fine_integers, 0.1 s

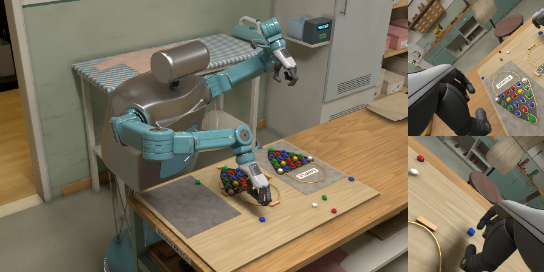R 620 -134 879, 0 0 -100, 92 -38 0, 21, tips 17 21 107, 17 72 107, 7 43 74. L 451 291 1116, 1 -1 -100, -98 19 -1, 21, tips 16 -22 107, 17 -72 108, 6 -44 74. Base. Camera 1322 -1333 1842, -54 70 -46, 79 62 1
61959,-13423,87919,-26077,-17441,-13,2125,1670,2121,10669,1707,7161,10719,666,4330,7394,45072,29146,111617,-19935,24272,-114,2108,1639,-2173,10671,1672,-7199,10754,611,-4362,7403,0,0,0

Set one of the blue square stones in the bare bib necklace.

64432,-15876,86419,-26378,-16983,-14,2110,1667,2146,10659,1704,7167,10714,668,4331,7406,45091,29154,111542,-19941,24277,-102,2131,1644,-2165,10672,1606,-7171,10753,611,-4353,7328,-5,4,1
